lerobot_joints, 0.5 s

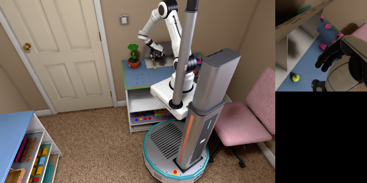R joints 2 31 107 -60 72 113, 553 -153 906, 0 1 -100, -34 -94 -1, 33, tips 22 39 176, 34 93 177, 9 93 177, -14 57 93, -30 56 84. Torso joints 576. Base. Camera -574 730 1766, 64 -37 -67, -53 -85 -4
{"j1.pos": 2.5, "j2.pos": 31.1, "j3.pos": 107.1, "j4.pos": -60.3, "j5.pos": 72.4, "j6.pos": 113.3, "grip.pos": 24, "thumb_x.pos": 21.5, "thumb_y.pos": 39.2, "thumb_z.pos": 175.9, "index_x.pos": 33.6, "index_y.pos": 92.8, "index_z.pos": 177.4, "middle_x.pos": 9.0, "middle_y.pos": 93.4, "middle_z.pos": 177.3, "ring_x.pos": -14.3, "ring_y.pos": 57.1, "ring_z.pos": 92.8, "little_x.pos": -30.4, "little_y.pos": 56.0, "little_z.pos": 83.8, "t1.pos": 576.1, "forward.pos": 0.0, "left.pos": 0.0, "turn_left.pos": 0.0}

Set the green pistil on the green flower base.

{"j1.pos": 3.5, "j2.pos": 44.2, "j3.pos": 97.5, "j4.pos": -59.7, "j5.pos": 70.7, "j6.pos": 118.7, "grip.pos": 26, "thumb_x.pos": 21.5, "thumb_y.pos": 38.2, "thumb_z.pos": 176.6, "index_x.pos": 33.6, "index_y.pos": 95.5, "index_z.pos": 177.9, "middle_x.pos": 9.0, "middle_y.pos": 95.5, "middle_z.pos": 177.6, "ring_x.pos": -14.8, "ring_y.pos": 57.1, "ring_z.pos": 93.9, "little_x.pos": -29.7, "little_y.pos": 55.3, "little_z.pos": 84.4, "t1.pos": 576.3, "forward.pos": 0.1, "left.pos": 0.0, "turn_left.pos": 0.0}
